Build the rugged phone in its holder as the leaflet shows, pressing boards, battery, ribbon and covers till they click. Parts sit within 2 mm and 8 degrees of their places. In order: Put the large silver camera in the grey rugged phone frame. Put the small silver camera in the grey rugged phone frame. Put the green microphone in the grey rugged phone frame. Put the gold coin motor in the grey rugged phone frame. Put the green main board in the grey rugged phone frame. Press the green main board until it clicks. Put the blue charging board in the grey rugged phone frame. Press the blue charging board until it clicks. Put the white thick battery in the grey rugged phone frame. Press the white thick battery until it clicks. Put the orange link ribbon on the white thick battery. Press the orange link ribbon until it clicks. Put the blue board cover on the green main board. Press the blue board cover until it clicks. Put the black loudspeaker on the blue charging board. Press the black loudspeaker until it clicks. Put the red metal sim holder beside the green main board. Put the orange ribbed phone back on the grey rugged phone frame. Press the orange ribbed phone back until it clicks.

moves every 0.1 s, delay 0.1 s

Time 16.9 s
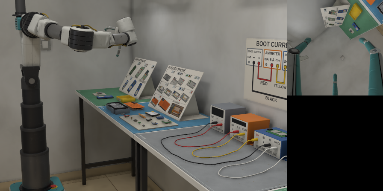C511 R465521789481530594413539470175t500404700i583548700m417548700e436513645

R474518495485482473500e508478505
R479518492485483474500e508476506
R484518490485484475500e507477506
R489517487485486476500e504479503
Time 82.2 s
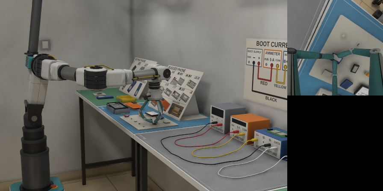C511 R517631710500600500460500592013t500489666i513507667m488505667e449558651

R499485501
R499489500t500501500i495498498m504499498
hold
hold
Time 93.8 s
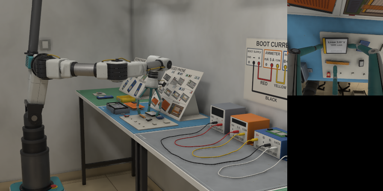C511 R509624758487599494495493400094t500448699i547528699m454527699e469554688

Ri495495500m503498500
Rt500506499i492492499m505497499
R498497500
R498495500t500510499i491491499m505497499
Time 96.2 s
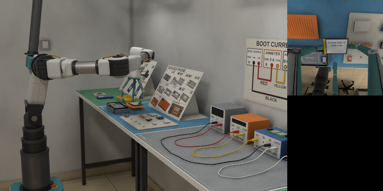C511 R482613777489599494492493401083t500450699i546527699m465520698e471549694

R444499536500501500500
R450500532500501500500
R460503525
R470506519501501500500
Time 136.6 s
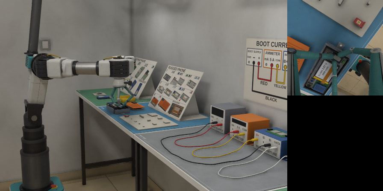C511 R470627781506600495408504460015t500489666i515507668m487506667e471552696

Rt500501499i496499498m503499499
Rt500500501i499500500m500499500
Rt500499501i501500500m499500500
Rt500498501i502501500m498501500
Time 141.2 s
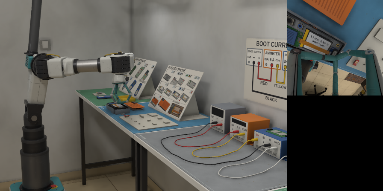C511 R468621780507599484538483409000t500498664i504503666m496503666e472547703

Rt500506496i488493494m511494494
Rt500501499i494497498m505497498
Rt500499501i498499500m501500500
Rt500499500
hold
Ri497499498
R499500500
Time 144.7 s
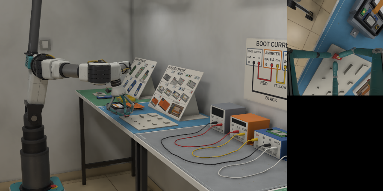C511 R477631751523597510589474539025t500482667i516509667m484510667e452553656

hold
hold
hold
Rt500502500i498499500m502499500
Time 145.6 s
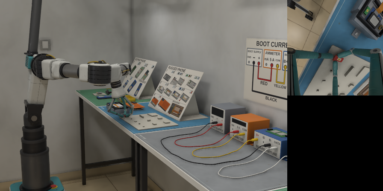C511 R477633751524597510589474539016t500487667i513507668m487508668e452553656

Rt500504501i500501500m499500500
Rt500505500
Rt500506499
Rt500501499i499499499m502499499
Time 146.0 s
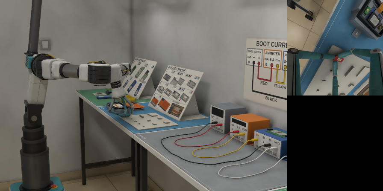C511 R477633751524597510589474539013t500492668i513508668m486508668e452553656

Rt500502498i496497498m505498498
Rt500503497i495497497m506497497
R499498501
R499496501t500504498
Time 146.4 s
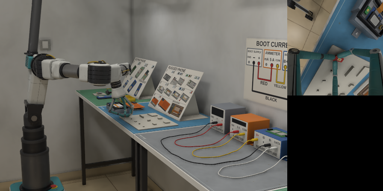C511 R477633751524597510589474539010t500494667i512507667m487507668e452553656

R499492501
R499488501
R498485500
R498485500
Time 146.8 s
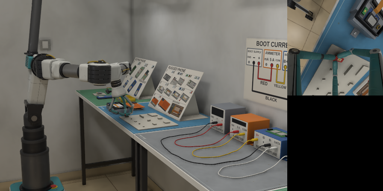C511 R477631751524597510589474539010t500494667i512507667m488507667e452553656

R499487500
R499491501
hold
hold
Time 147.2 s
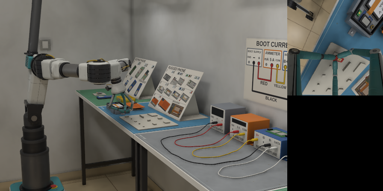C511 R477627751524597510589474539010t500494667i512507667m488507667e452552655

hold
R496493504
R491487510m504496497
R484484520
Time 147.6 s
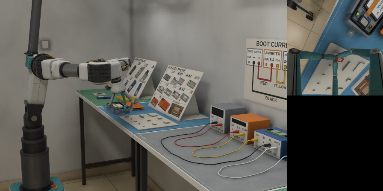C511 R477625752524597510589474539010t500494667i512507667m488507667e452551656

R477486529499501499500e519491527
R468491540e526489542
R461495549499501499500
R456498556499500499500
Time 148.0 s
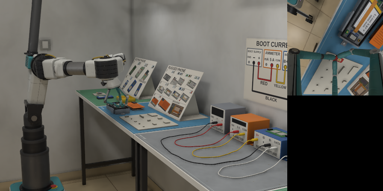C511 R469621763525596510589474538010t500494667i512507667m487506667e459548666

R455499558499500499500
R454499559499501499500
R454499558499501499500e517495585
R457500553
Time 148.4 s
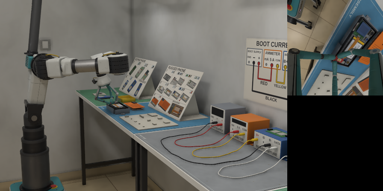C511 R453621783526596508589473538010t500494667i512507667m487506667e471546694

R462503547t500503499i497496499
R470511536500501499500
R478518527
R487520516
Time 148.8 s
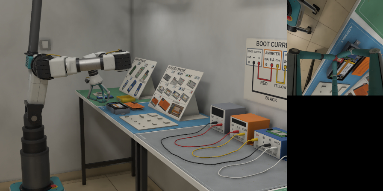C511 R440624800527596506589473537010t500494667i512506667m487506667e473545722

R493518508
R496511502
hold
hold
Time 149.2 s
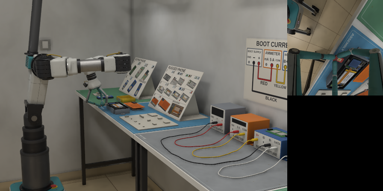C511 R438630803527596507589472537010t500494668i512506667m487506667e473549729

R499499500
hold
R500499501500500501500
R502499502502499504500
R505499503504498508500
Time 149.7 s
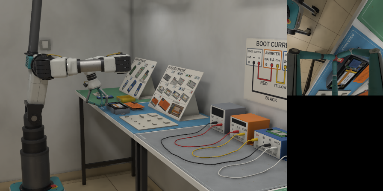C511 R438630803526596507589473537010t500494668i512506667m487506667e473550728

R506498503
R506498503502499504500
hold
hold
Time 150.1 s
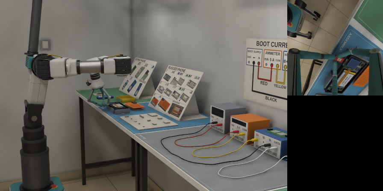C511 R440630804519598511590478538010t500494668i512506667m487506667e473552722

hold
R500500501
R502500502500501500500
R503500502
R502499502
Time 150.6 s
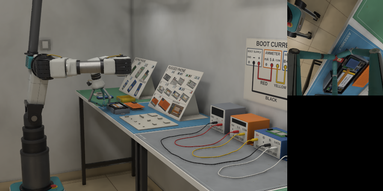C511 R441630804519598511590478537010t500494668i512506667m487506667e473552721

R502499501
R501499502
R501499501t500504497i496498497m504498498
hold
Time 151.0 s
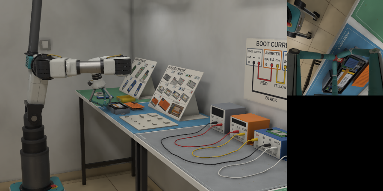C511 R442630805519598511590478537010t500494668i512506667m487506667e473552721

hold
hold
R500499501
R501499502
R502499502
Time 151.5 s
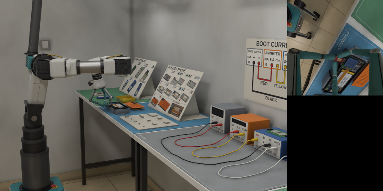C511 R442630805519598511590478537010t500494667i512506667m487506667e473552721

R502499502
hold
hold
hold
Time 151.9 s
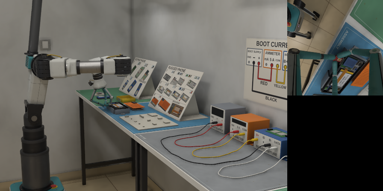C511 R443630805519598511590478537010t500494667i512506667m487506667e473552721

Rt500502499i498499499m502499499
Rt500501500i499500500m500500501
Rt500499500i501501500m499501500
Rt500498500i502501500m498501500
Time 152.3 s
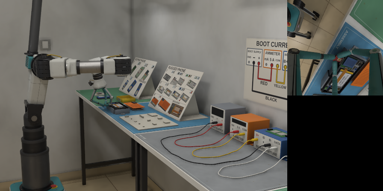C511 R443630805519598511590478537011t500493667i512507667m487506667e473552721

Rt500498499
Rt500497500i503501500m497502500
Rt500490500i505503500m493505500
Rt500490501i504503500m492506501
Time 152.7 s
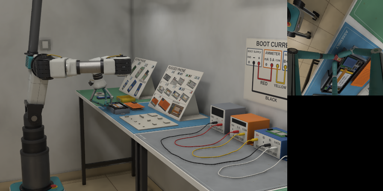C511 R443630805519598511590478537016t500490667i515508667m485507667e473552721

Ri501501500m493506501
Rm495505501
R499499501501500497500m497504501
R500497500503500491500m498504502
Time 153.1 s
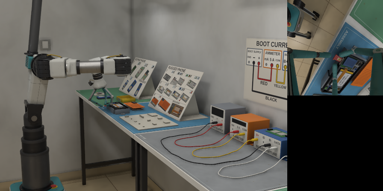C511 R443630805519598511590478537030t500481668i517510667m478512666e473552721

R499495500505499486500m499503502
R499493500506499482500
R498493500506500481500m501500501
R498494500506500481500m502498500
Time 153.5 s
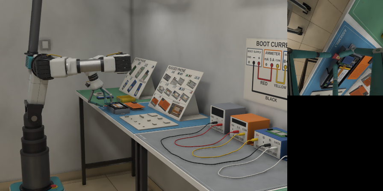C511 R445628805536592517585460535031t500481668i517510667m477515668e473549724

R498495501505500485500m504497499
Rm505496499
hold
hold
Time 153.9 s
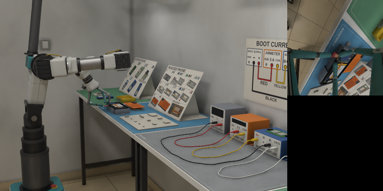C511 R445626806550584521577446533027t500481668i517510667m481511668e472546731

Rm501499500
hold
Rt500494500i504503500m496503500
R501499501t500490500i508505500m492505500
R504499502
R508499504
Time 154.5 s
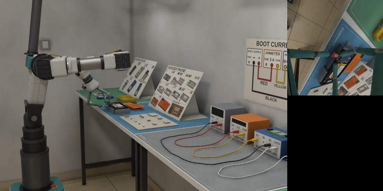C511 R446626806550584521577446533040t500473668i523513667m478513668e472546731

R510499505
R510499505
R509499505
R509499505
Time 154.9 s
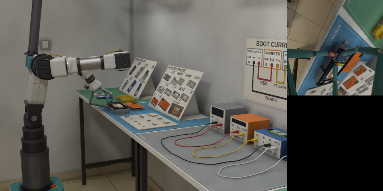C511 R449626807550584521577446533045t500471668i525515667m475515668e472546729

R508499505
R507499504
R506499504
R505499503
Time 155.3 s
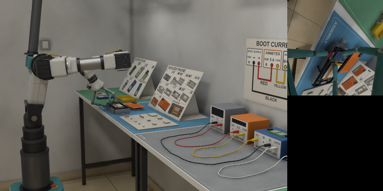C511 R453626809550584521577446533045t500471668i525515667m475515668e472546728

R503499502
hold
R498498500
R495496499
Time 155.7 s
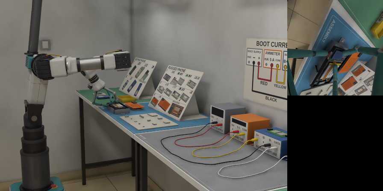C511 R454626809550584521577446533046t500471668i525515667m475515668e473546727

R491490497499500502500
R488481496497500507500
R485472495494500512500
R482464493492500517500
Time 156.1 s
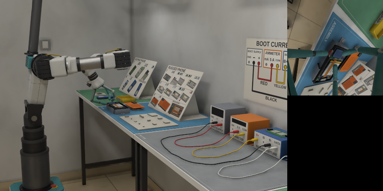C511 R451622808546587519580450534045t500471668i525515667m475515668e472544727

R482463493492500518500
R484467494494500516500
R488477497496500511500
R493488499497500506500
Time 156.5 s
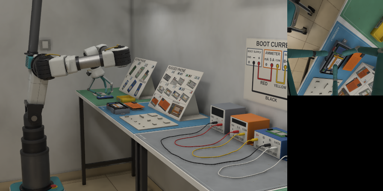C511 R444611805527596512588470538045t500471668i525515667m475515668e472540723

R496495500
hold
hold
hold
R505499503t500495511i505503511m495503511
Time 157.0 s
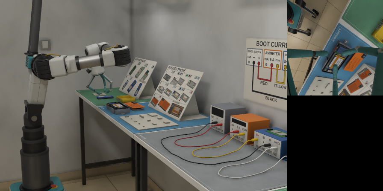C511 R443609805524597510589474538045t500471668i525515667m475515668e472539723

R513499505499500502500t500489526i510506526m490505526
R527499509498500504500t500485528i513507529m487507529
R540499513497499506500t500487517i511506518m488506518e501506491
R553499518497499507500t500484507i513507507m487507507
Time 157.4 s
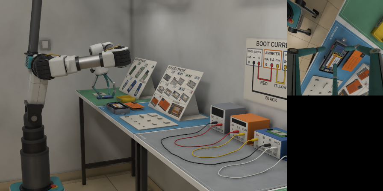C511 R449609807521597508590478539076t500456696i539522696m461522696e472540721

R562499521496499508500t500483502i514508502m486508502
R567501523496500509500t500483501i514509501m486509501
R567504523496499509500
R561513521497499508500t500496500
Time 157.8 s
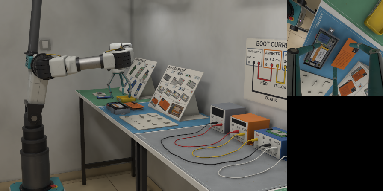C511 R471609814509600503591490540115t500436700i555532700m445532700e473543722

R553520517498499506500
R539522513499500504500i501500500
R525518509499500502500
R511510505
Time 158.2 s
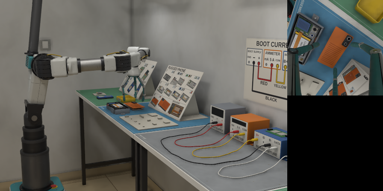C511 R489616819500600500591500541120t500434700i557533700m443533700e472548731

R503504502
hold
hold
R499505500
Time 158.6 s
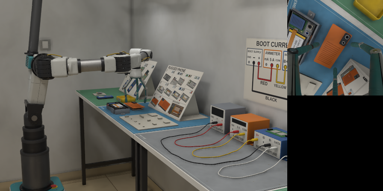C511 R491618820500600500591500541120t500434700i557533700m443533700e472549733

R500511499
R499514498
R499513499
R498510500
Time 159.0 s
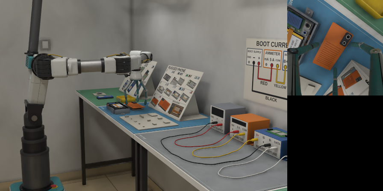C511 R491622819500600500591500541120t500434700i557533700m443533700e472551732

R499508500
R499504500
hold
hold
